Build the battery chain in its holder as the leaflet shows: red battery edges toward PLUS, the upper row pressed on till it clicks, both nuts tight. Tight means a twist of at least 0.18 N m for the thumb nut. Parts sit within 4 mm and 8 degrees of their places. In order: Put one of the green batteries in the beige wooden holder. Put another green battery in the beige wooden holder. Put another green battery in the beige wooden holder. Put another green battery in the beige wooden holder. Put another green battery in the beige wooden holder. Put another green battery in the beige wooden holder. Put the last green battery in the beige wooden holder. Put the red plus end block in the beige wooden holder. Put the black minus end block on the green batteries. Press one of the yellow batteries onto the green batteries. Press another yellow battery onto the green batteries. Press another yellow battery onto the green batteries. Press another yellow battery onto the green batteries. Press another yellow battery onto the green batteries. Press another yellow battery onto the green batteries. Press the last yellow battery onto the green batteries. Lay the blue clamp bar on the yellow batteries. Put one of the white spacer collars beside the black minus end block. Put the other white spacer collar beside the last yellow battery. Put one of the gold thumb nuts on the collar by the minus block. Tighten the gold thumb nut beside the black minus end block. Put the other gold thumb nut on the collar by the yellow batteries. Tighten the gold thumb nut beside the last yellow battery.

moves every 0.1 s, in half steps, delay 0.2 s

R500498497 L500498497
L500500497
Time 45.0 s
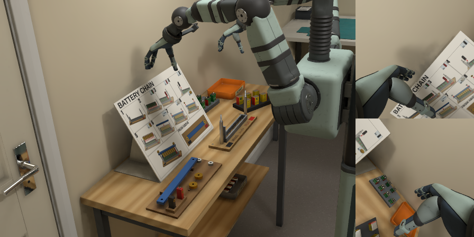C526 R546641696500600500412500548080t513490603i518589604m503589605r489590602e637584682 L480623612500600501588500452081t513510603i518411604m503411605r489410602e547566544

R500500497e497496503 Le496494501
Re497490505 Le493486501
Re496486508 L502500496e490480500
Re496482511 Le488476502
Re495478512 Le487472503
Re495476512 Le485470504
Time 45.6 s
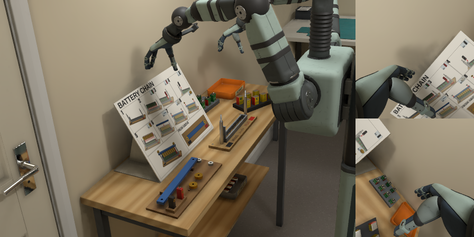C526 R546641696500600499412500548080t513490603i518589604m503589605r489590602e636581684 L480623612500600501588500452081t513510603i518411604m503411605r489410602e545561544

Re492476512 Le485468504
Re492474512 Le484468505
Re492474512 L502500496e484470505
Re490476510 Le485472507
Re492480509 Le488476507
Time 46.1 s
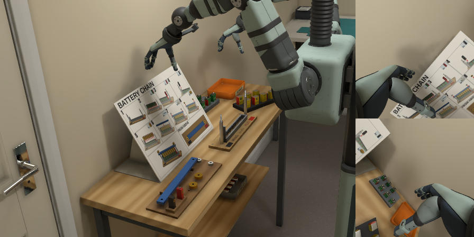C526 R546641696500600499412501548080t513490603i518589604m503589605r489590602e635574687 L480624612500600500588500452081t513510603i518411604m503411605r489410602e542552545

Re492484509 Le488480507
Re492486506 L503498497e491484505
Le493490504
hold
hold
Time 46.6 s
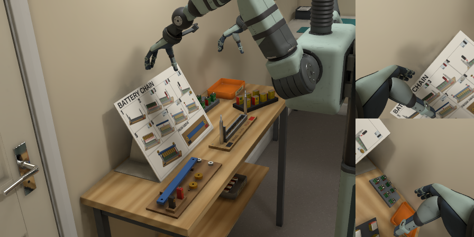C526 R546641696500600499412500548080t513490603i518589604m503589605r489590602e634570689 L480624612500600500588500452081t513510603i518411604m503411605r489410602e540548546

hold
L500496497
hold
hold
B496494507
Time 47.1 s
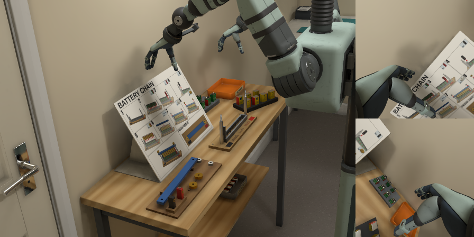C526 R546641696500600499412500548080t513490603i518589604m503589605r489590602e634570689 L480623612500600500588500452081t513510603i518411604m503411605r489410602e539547546

B489483520
R507496499 B482470535
B477460547
B474455553
B474455552
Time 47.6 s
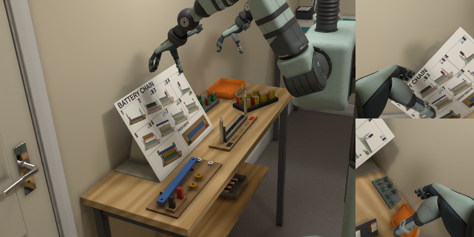C526 R546640695501600500409501541080t513490603i518589604m503589605r489590602e634569694 L486624606500600501591500459081t513510603i518411604m503411605r489410602e549547546

B477461545
B483471534
B491484519
hold
hold
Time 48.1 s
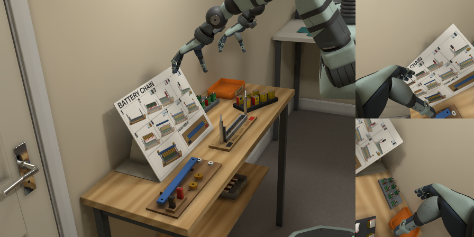C526 R548641697500600499403500525080t513490603i518589604m503589605r489590602e633569709 L504623600500600500597500475081t513510603i518411604m503411605r489410602e575547549

R501498494
hold
hold
hold
hold
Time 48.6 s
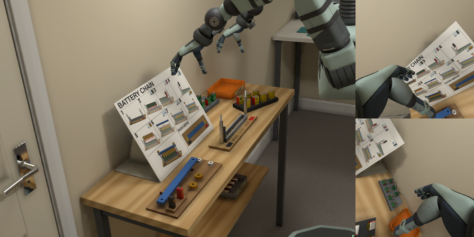C526 R547641696500600499403501525080t513490603i518589604m503589605r489590602e633569710 L503624598500600501597500475081t513510603i518411604m503411605r489410602e577547549

hold
hold
hold
hold
Ri501500500r500493501
